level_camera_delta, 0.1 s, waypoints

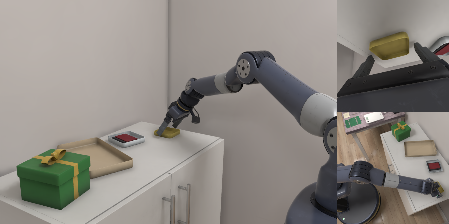R 3 466 1442, -48 82 31, -55 0 -84, 107. Camera 494, 0 26 96, 100 -1 0

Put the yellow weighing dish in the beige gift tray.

R499505502500500501500
